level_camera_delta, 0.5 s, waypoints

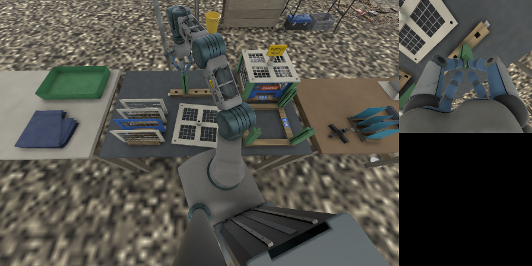R -102 565 723, 0 100 0, -2 0 100, 24, tips 0 -22 158, 21 0 157, 0 21 157, -21 0 157. Base. Camera 1534, 0 90 44, 100 0 0

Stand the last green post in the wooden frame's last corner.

R500522500500500500489t500506500i495500500m500495500r505500500 B500500500
